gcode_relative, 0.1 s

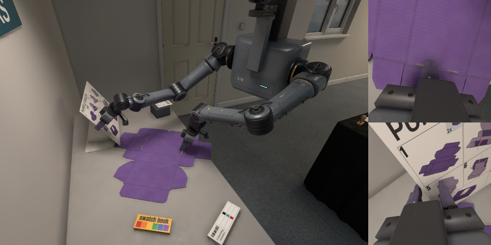R 725 -491 160, 46 -52 -72, -74 -67 0, 42. L 410 -176 21, 25 -31 -92, -77 -64 0, 0. Base. Camera 1001 453 760, -58 -60 -55, -73 68 2

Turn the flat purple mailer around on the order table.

T2 G91 G1 X0.0 Y0.0 Z-4.3 A0.0 B0.0 C0.0 S5.0
